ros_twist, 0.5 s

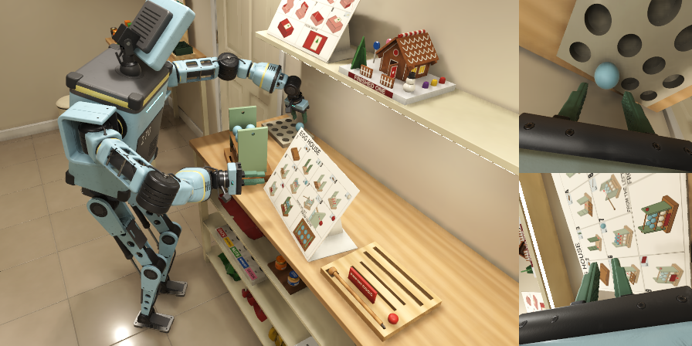R 547 -121 164, 96 29 -4, -4 0 -100, 20. L 654 507 88, 21 29 -94, -84 55 -2, 53. Base. Camera 693 -1254 999, -11 81 -58, 99 14 1

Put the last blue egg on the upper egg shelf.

right_twist: {linear: {x: 0.000, y: 0.000, z: 0.000}, angular: {x: 0.00, y: 0.00, z: 0.00}}
right_gripper: {position: 0.019}
left_twist: {linear: {x: 0.003, y: 0.000, z: -0.071}, angular: {x: -0.01, y: 0.01, z: -0.02}}
left_gripper: {position: 0.053}
cmd_vel: {linear: {x: 0.000, y: 0.000}, angular: {z: 0.000}}
